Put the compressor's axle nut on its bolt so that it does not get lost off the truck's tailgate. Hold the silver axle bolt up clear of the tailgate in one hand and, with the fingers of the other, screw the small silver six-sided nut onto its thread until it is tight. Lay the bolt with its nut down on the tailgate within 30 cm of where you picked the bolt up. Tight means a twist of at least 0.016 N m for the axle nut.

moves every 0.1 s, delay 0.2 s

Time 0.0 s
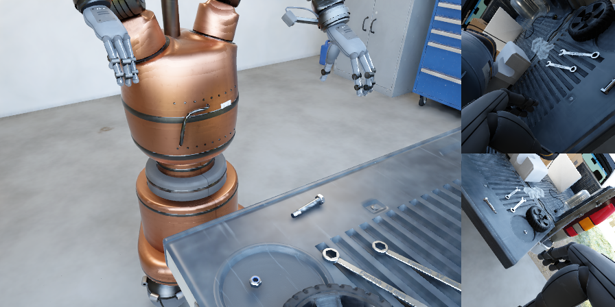C531 R449559420500600500558500419081t513490603i518589604m503590605r489590602e407466494 L557570432500600499442500582081t513510603i518411604m503411605r489410602e521484515

hold
Lm500501500
Li498500500m500516499r500509501
Li496500500m500537488r500536496
Li496500500m501547468r502554473
Li497500500m502536463r502544457
Lm501516473r502521462
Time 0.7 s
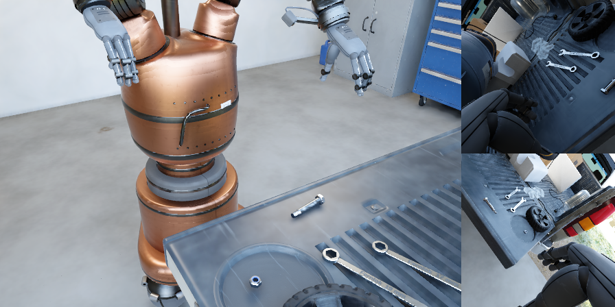C531 R449559420500600500558500419081t513490603i518589604m503590605r489590602e407466494 L557570432500600499442500582078t513510603i516411604m503428603r489423603e521484515

Lm501504488r501504480
Lm500502494r501501493
Lm500500496r500500496
Rm500499500 Lm500500497r500499497
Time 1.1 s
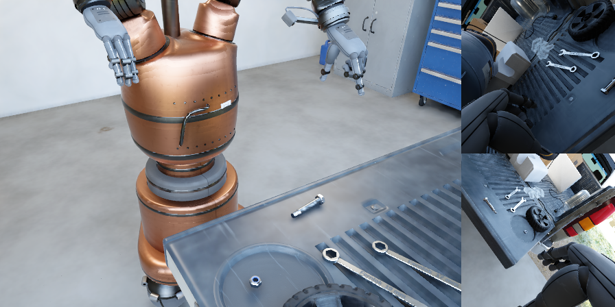C531 R449559420500600500558500419081t513490603i518589604m503590605r489590602e407466494 L557570432500600499442500582061t513510603i513411604m505463566r492467559e521484515

Ri498500500m500484499r500491501
Ri496500500m500463488r500464495
Ri496500500m501453468r502446473
Ri497500500m502464463r502456456
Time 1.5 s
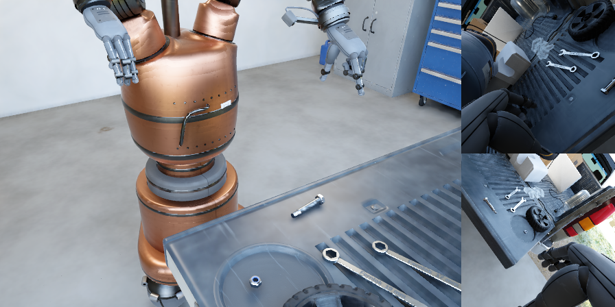C531 R449559420500600500558500419081t513490603i517589604m503586605r489588602e407466494 L557570432500600499442500582061t513511603i513411604m505463563r492466556e521484515

Rm501484473r502480460
Rm501496488r501497478
Rm500498494
Rm500500496r500500497
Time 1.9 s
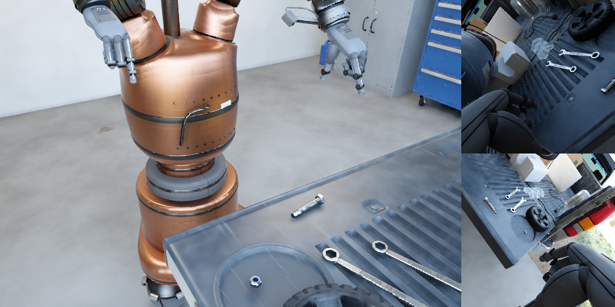C531 R449559420500600500558500419061t513490603i513589604m505537568r491534560e407466494 L557570432500600499442500582061t513511603i513411604m505463563r492466556e521484515

R500502500m500500497r500500499 L500502500
R500508500e500508500 L500507500e500508500
R500515500e500516501 L500515500e500516501
R500521501e500521500 L500522501e500521500
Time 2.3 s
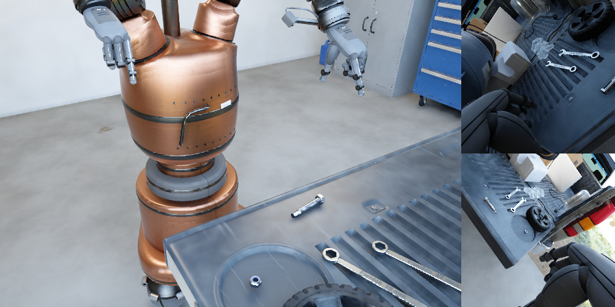C531 R449559420500600500558500419061t513489603i513589604m505537563r492534556e407466494 L557570432500600499442500582061t513511603i513411604m505463563r492466556e521484515

R500526500e500522497 L500526501e499523498
R500526500e500522497 L500525500e499523498
R500521500e500521500 L500522500e500522499
R500518500e500520501 L500519500e500520501
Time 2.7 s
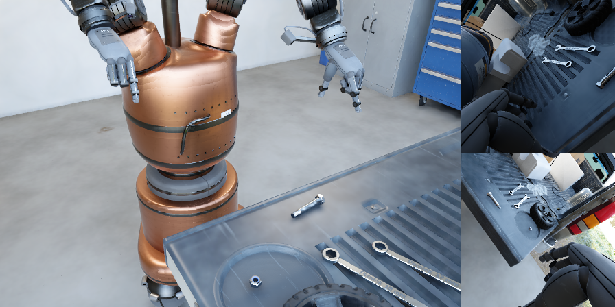C531 R449570420500600501558501418061t513489603i513589604m505537563r492534556e407474493 L557581432500600499442500582061t513511603i513411604m505463563r492466556e521492515

R500519501e500520501 L500519501e500520500
R500520500e500520500 L500519500e500520500
R499520500e500521500 L499520500e500520500
R499519500e500520501 L499519500e500520501
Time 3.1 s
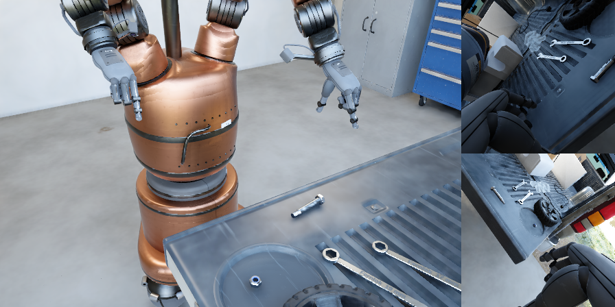C531 R449577420500600500558500419061t513489603i513589604m505537563r492534556e407483493 L557588432500600499442500582061t513511603i513411604m505463563r492466556e521501514

R500515500e500520504 L500515501e501519502
R500508500e500514504 L500508500e501513503
L500502500
hold
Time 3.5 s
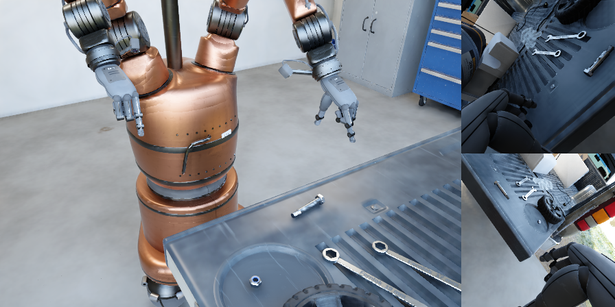C531 R449586420500600500558500419061t513489603i513589604m505537563r492534556e407492493 L557597432500600500442500582061t513511603i513411604m505463563r492466556e521510515

hold
hold
R501501499t500501500i500499500 L500501499t500499500i500501500
R507502492499500500500t500508501i499491500 L497503491499500499500t500492501i499509500
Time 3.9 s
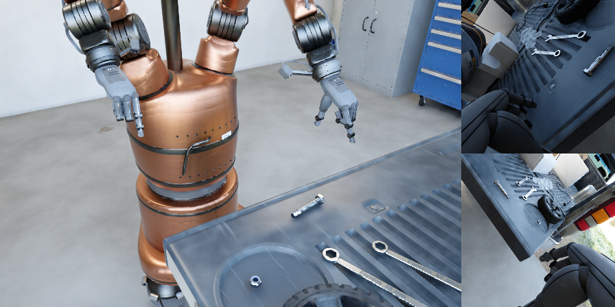C531 R449586420500600500558500419061t513489603i513589604m505537563r492534556e407493494 L557597432500600499442500582061t513511603i513411604m505463563r492466556e521511515

R514503483497499501500t500512496i500487494 L493507482497500498500t500488496i500513494
R521506472496499501500t500515490i500485488 L488512471496500497500t500485490i500515488
R526507465495499501500t500513487i500489488 L486514464495500496500t500487487i501511488
R528507462494498502500t500511490i500490493 L485515461495500496500t500489490i500510493
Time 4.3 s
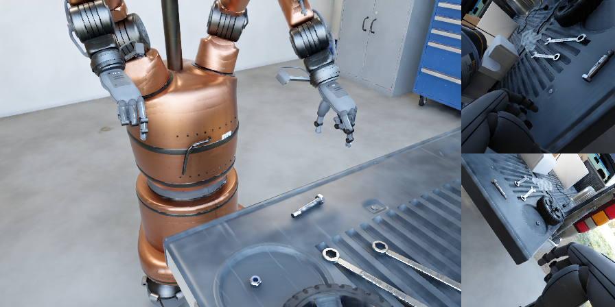C531 R453587415499600498559499419044t513499603i513576602m505537563r492534556e407494490 L555599427502600497442504582044t513501603i513424602m505463563r492466556e519513512

R528507462494498502500t501511495i501490498 L485515461495500496500t501489495i501510498
R528507463494499502500t501510498i501491499 L485514463495500496500t501490498i501509499
R528507463494499502500t501505499 L486512467495500496500t501495499
R528507463494498501500 L490509475496500497500
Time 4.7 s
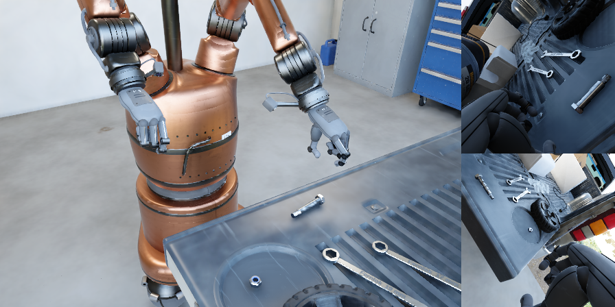C531 R465590398496599490561494421023t513514591i513563592m505537563r492534556e417499476 L548605410507599490443513581023t513486591i513437592m505463563r492466556e511524501

R527507463494498501500 L494507483497500498500
R526507465494499502500 L496503491498500499500
R525506468495499502500 L498501497
R519504475496499501500t499499500 Lt500499500
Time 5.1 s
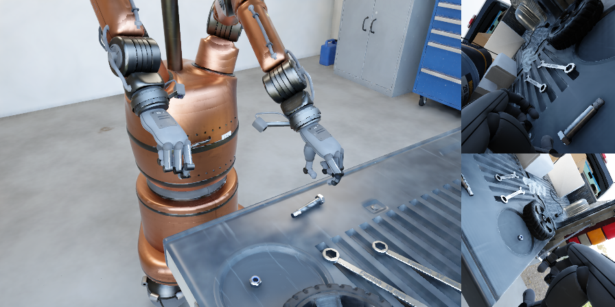C531 R477593382494598482563489423018t514518590i514559591m505537563r492534556e429506465 L544609400511598485443519580018t514482590i514441591m505463563r492466556e505535494

R512503483497499500500t499502499i501494498m500500499r500500499
R506501491t500501500i500499500m500500499r500500499 Lt500499500
Rt500502500i500497500 Li500502500r500500499
Rt501501501i500503501m500500501r500500501 Lt500496499i501506499m500500498r500500498
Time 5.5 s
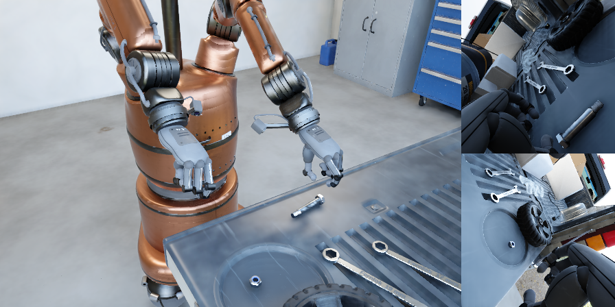C531 R484596372493597477564487424016t513518590i514556591m505537562r492534555e437514458 L544609399511598484443519580017t514481590i514441591m505463563r492466556e505536494

Rr500500501 Lt500499500i500500501m500500499r500500499
Li500498500m500500501r500500501
Lm500500501r500500501
L500503500
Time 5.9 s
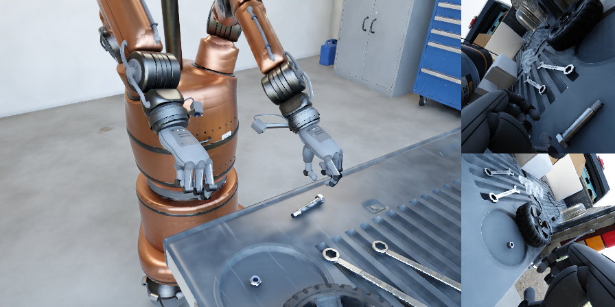C531 R484595371493597477564486425015t514520591i514558591m505537563r492534556e437515457 L544609400511598484443519580013t514479590i515443592m505463561r492466555e505536494

L501509501
L502515501500499500500
L502519501
L501519500
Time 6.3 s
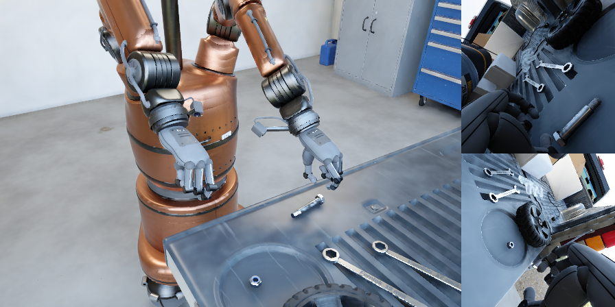C531 R484595371493597477564486425015t514520591i514559591m505537563r492534556e437515457 L544612400511598484443519580015t514480590i514441591m505463562r492466556e505537493

L501515501
L500509501
hold
hold
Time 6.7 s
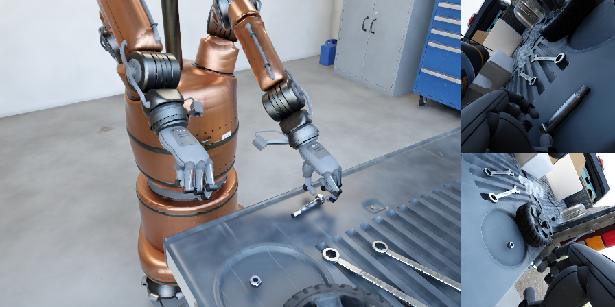C531 R484595371493597477564486425015t514520591i514559591m505537563r492534556e437515457 L545619400511598485442519580015t514480590i514441591m505463562r492466556e504542492

hold
L500500500
hold
L500502500
L500504500
L500505501
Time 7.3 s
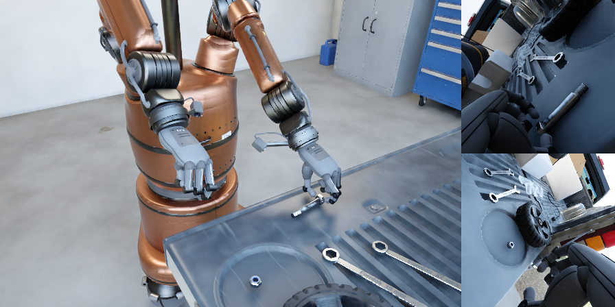C531 R484595371493597477564486425015t514520591i514559591m505537563r492534556e437515457 L545620400511598484443519580015t514480590i514441591m505463562r492466556e503543491

L500505501
L500505500
L500499500
hold
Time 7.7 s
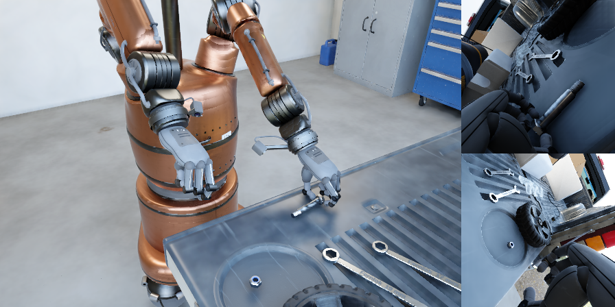C531 R484595371493597477564486425015t514520591i514559591m505537563r492534556e437515457 L545622400511598484443519580015t514480590i514441591m505463562r492466556e503544491

hold
hold
hold
hold
Lt500498500i500502500
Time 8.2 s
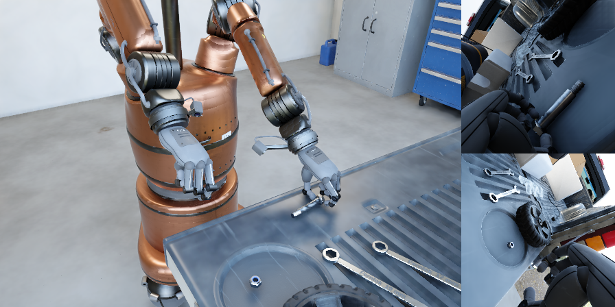C531 R484595371493597477564486425015t514520591i514559591m505537563r492534556e437515457 L545622400511598484443519580015t514480590i514441591m505463562r492466556e503544491

Lt500495500i500505500
hold
Li500505500
Lt500501500i500501500
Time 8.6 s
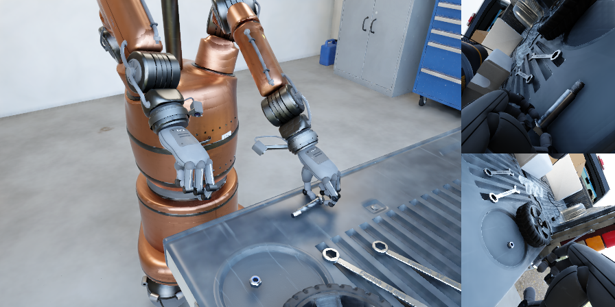C531 R484595371493597477564486425015t514520591i514559591m505537563r492534556e437515457 L545622400511598484443519580013t514478590i514443591m505463562r492466556e503544491

Lt501498498i501504498m500500499r500500499
Lt501493497i502508496m500500497r500500497
Lt501490496i502510495
Lm500500497
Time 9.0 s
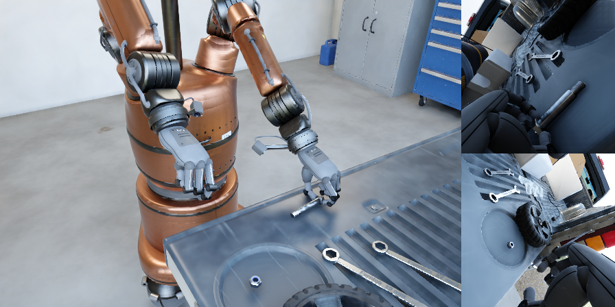C531 R484595371493597477564486425015t514520591i514559591m505537563r492534556e437515457 L545622400511598484443519580010t514477590i515446591m505463562r492466555e503544491

Lt501489496i501510495m500500497r500500498
Lr500500498
Li502511495m500500497r500500498
Lr500500498
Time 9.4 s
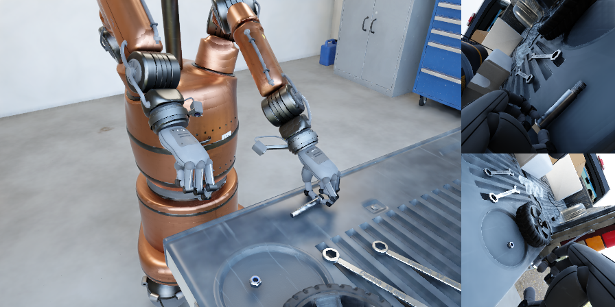C531 R484595371493597477564486425015t514520591i514559591m505537563r492534556e437515457 L545622400511598484443519580006t514474589i515448591m505463558r492466552e503544491

hold
Lm500500498r500500498
R502501499 L500497500
R508505494500499500500 L500487500
R515510489500498500500 L501478501498501500500m500499499r500499499
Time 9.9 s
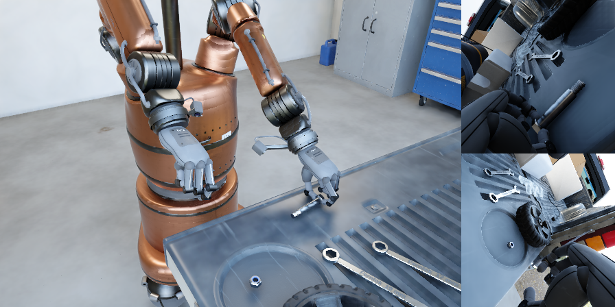C531 R484595371493597477564486425015t514520591i514559591m505537563r492534556e437515457 L545622400511598484443519580006t515474590i515447591m505463555r492466549e503544491

R521516483500497500500 L503475501492504502500
R527520479499496500500 L506476502486506504500
R529521478499496500500 L508481503482508505500
R529520479500497500500 L509485503479510505500m500500499r500499499
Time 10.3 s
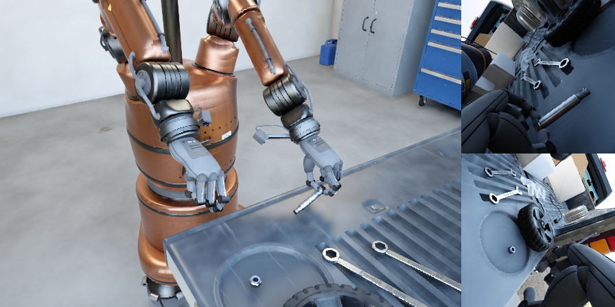C531 R490600367494597477566487426015t514520591i514559591m505537563r492534556e440521452 L545614400510597479444523580006t515474590i515448591m505463553r492465548e504538493

R526518480500497500500 L509486502477511505500
R523516482499497500500 L510486502476511506500
R518512486 L510487502477511506500
R512508491499498499500 L510487502477511506500e525513499
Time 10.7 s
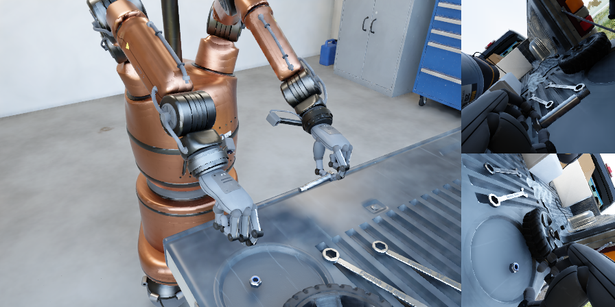C531 R502609357495597477570487430015t514520591i514559591m505537563r492534556e446539444 L548607400498587451453542577006t514474590i515448591m505462553r492464547e506534495

R505503496 L509487502476510506500
R500500498500500500500 L508488502476510505500
R500499500 L509488501477511505500
L510488501477511506500
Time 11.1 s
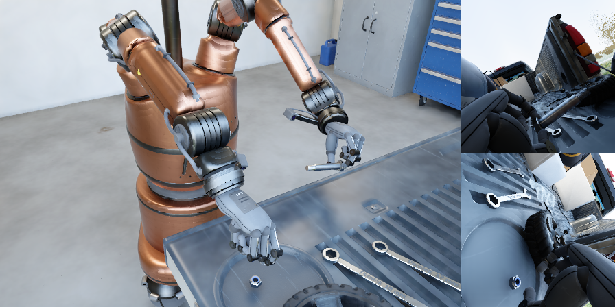C531 R507613353496597475572486432015t514520591i514559591m505537563r492534556e450550442 L552601400482565426459563566006t514474590i515448591m505462552r492464547e517539495

L509489500478510506500
L507490500481509505500
L505492501485507503500
L504494501490504502500
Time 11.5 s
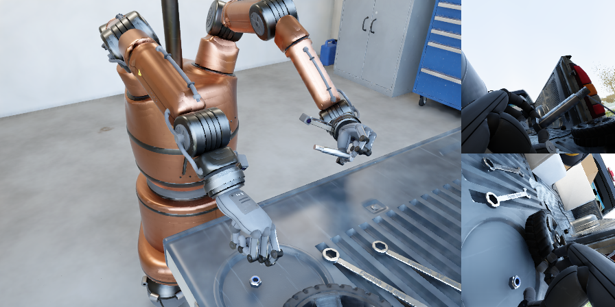C531 R507613353495597476572486432015t514520591i514559591m505537563r492534556e450551442 L556595399465536413462579548006t514474590i515448591m505462552r492464547e529551495

L501497500495502501500
L500499500
hold
hold
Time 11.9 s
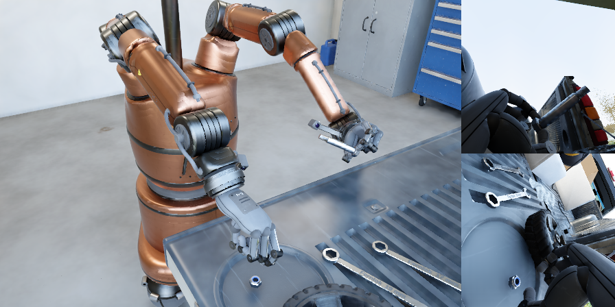C531 R507613353495597476572486432015t514520591i514559591m505537563r492534556e450551442 L558592399458521412462585538006t514474590i515448591m505462552r492464547e533560496

R501505498 Lt502491497
R502511495 Lt502492497i502510495
R503516493
R503517493 Lt501492497
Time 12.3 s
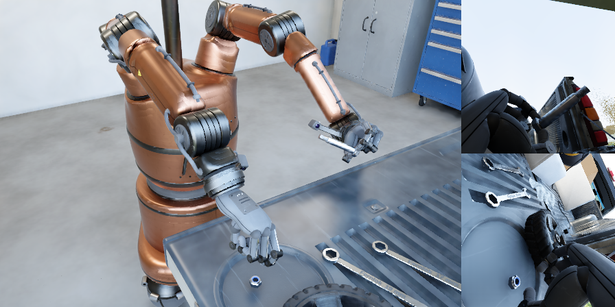C531 R507613352495597476572486432015t514520591i514559591m505537563r492534556e451552442 L558592399458520412462585537006t514474590i515448591m505462552r492464547e533560496

R502515496 Li502509496
R500511499499501499500
R499506500
R499501500500500500500
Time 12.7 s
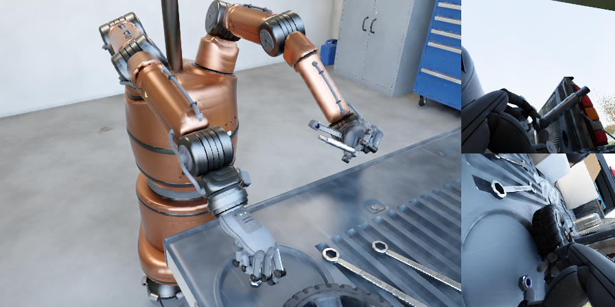C531 R509620350495597476572486432015t514520591i514559591m505537563r492534556e454562442 L558592399458520412462585538007t514474590i515448591m505462552r492464547e533560496

L500499501t502492497
hold
hold
hold
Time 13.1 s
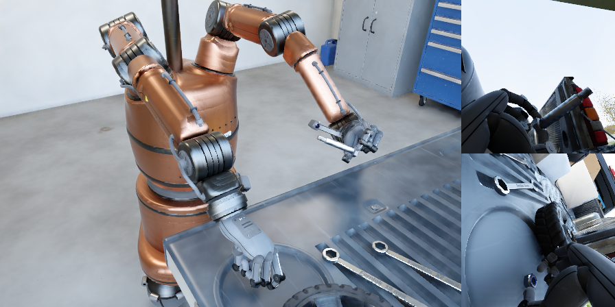C531 R508622350496597476571486431015t514520591i514559591m505537563r492534556e454563442 L558592399458520412462585538007t514474590i516448591m505462552r492464547e533560496

hold
L499499500
hold
hold
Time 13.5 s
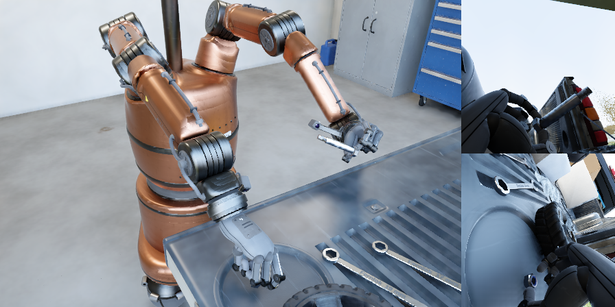C531 R508622350496597476571486431015t514520591i514559591m505537563r492534556e454563442 L558592399458520412462585538007t514474590i516448591m505462552r492464547e533560496

R500499501
hold
R500500500
R500502500
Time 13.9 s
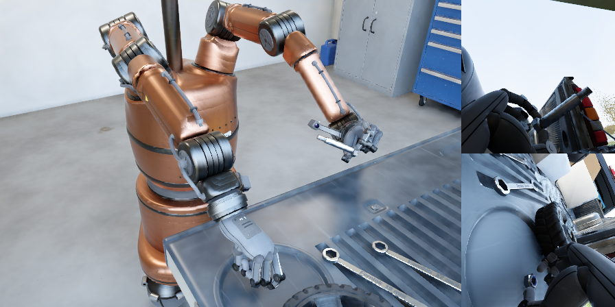C531 R508622350496597476571486431015t514520591i514559591m505537563r492534556e454563442 L557592399458520412462585538007t514474590i516448591m505462552r492464547e533560496

R500505500 L500499500
R499505500
R499505500500501500500
R500499500500500500500
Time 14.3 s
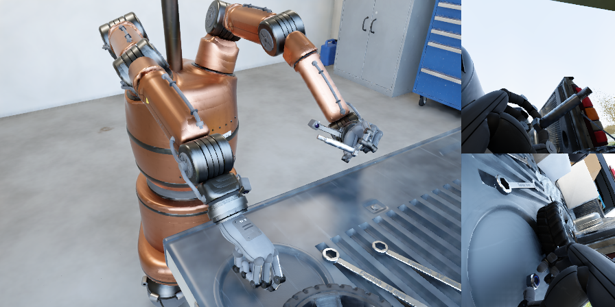C531 R509623350496597476571486431015t514520591i514559591m505537563r492534556e454564442 L558592399458520412462585538007t514474590i516448591m505462552r492464547e533560496

hold
R500499500
Lt503493497
hold
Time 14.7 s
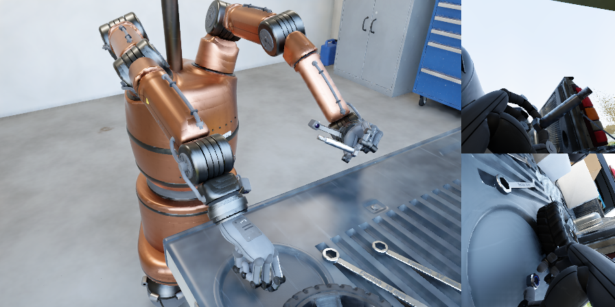C531 R509623350496597476571486431015t514520591i514559591m505537563r492534556e454564442 L558592399458520412462585538007t514474590i516448591m505462552r492464547e533560496

hold
Rt500505500i500495500
hold
Ri500495500
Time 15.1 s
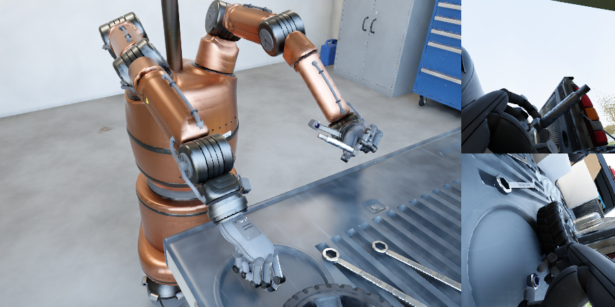C531 R509623350496597476571486431015t514520591i514559591m505537563r492534556e454564442 L558592399458520412462585538007t516475590i516448591m505462552r492464547e533560496

Rt500502500i500495500
Ri500495500
Rt500502500i501495500
Rt500499499i500499499m500500499
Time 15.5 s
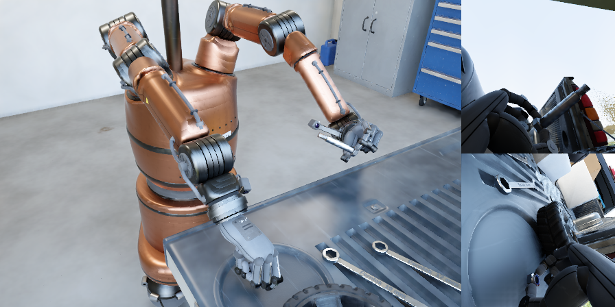C531 R509623350496597476571486431007t514525591i515553592m505537563r492534556e454564442 L558592399458520412462585538007t516475590i516448591m505462552r492464547e533560496

R499501500t501502498i501497498m500500497r500500498
hold
Rt501504499i501496499m500500497r500500497
R500500501t500504499m500500497
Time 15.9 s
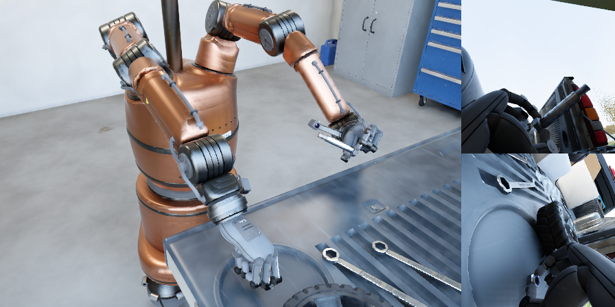C531 R508623350496597476571486431007t515524590i515551591m505537561r492534555e454564442 L558592399458520412462585538007t516475590i516448591m505462552r492464547e533560496

Ri500496499r500500498
R500501501m500500497r500500498
Rr500500498
hold
Rm500501498r500500498
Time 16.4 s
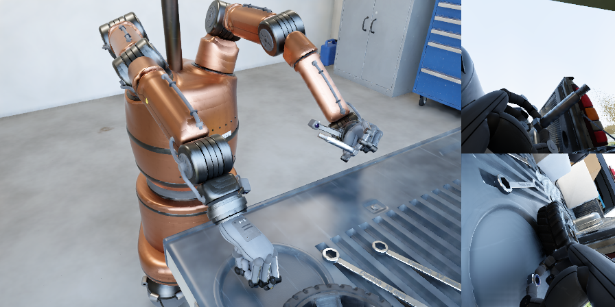C531 R508624350496597475571486431006t514525590i515551592m505537557r492534551e454564442 L558592399458520412462585538007t516475590i516448591m505462552r492464547e533560496

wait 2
R500491501500501499500
R501480504501503498500r500501499 L500499500499501501500
R505472513502506492500 L500499500499502501500
R507472524504510485500 L500500501499503501500
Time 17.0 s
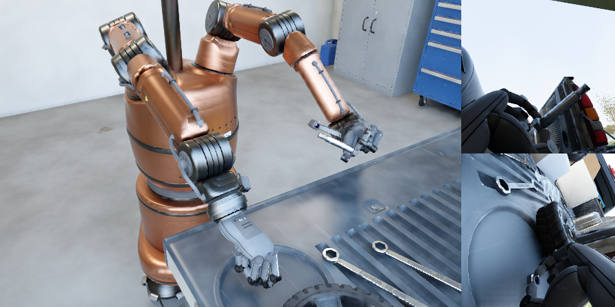C531 R508621350496597476570486430007t514525590i515551592m505538554r492534549e454562441 L558592399458520412462585538007t516475590i516448591m505462552r492464547e533560496

R507472531505513481500 L500500501499503501500
R507472535506515479500 L500500501499503501500
R508472537507515478500 L500499500498503501500
R508473537507515478500
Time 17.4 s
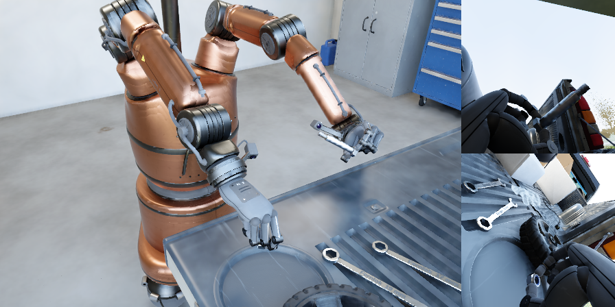C531 R512610361515597480554475420007t514525590i515551592m505538554r492535548e451541445 L557592399454518413463585538007t516475590i516448591m505462552r492464547e534563496

R509474537507515479500 L499500500499502501500
R511475537507514480500 L500500500499503501500
R513476538506513482500 L500500500499503502500
R514478538505512484500 L500499500498503502500
